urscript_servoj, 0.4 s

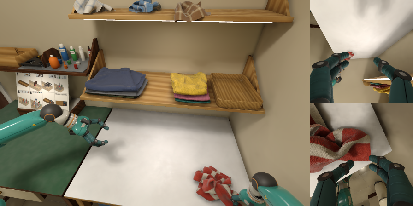R joints 99 122 -96 112 -79 66 -51, 347 -537 825, -1 -2 -100, -50 -86 3, 35, tips 0 -27 146, 12 26 147, -12 26 147. L joints 99 81 -46 117 -70 62 68, 496 99 1046, 25 -65 -72, 97 18 18, 58, tips 0 38 145, 12 -37 146, -12 -38 146. Torso joints 384. Base. Camera 38 -206 1601, 79 12 -60, 14 -99 -1
servoj([1.7339, 2.1289, -1.6797, 1.9530, -1.3857, 1.1514, -0.8815]) # right
rq_move(184) # right
set_thumb([0.000, -0.027, 0.146]) # right
set_index([0.012, 0.026, 0.147]) # right
set_middle([-0.012, 0.026, 0.147]) # right
servoj([1.7292, 1.4194, -0.8020, 2.0419, -1.2187, 1.0754, 1.1913]) # left
rq_move(137) # left
set_thumb([0.000, 0.038, 0.145]) # left
set_index([0.012, -0.037, 0.146]) # left
set_middle([-0.012, -0.038, 0.146]) # left
set_torso([0.384])
set_base([0.000, 0.000, 0.0000])

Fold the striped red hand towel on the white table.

servoj([1.6985, 2.0726, -1.7108, 1.9174, -1.3989, 1.0820, -0.8723]) # right
rq_move(182) # right
rq_move(136) # left
set_index([0.012, -0.037, 0.147]) # left
set_base([0.000, 0.000, -0.0001])
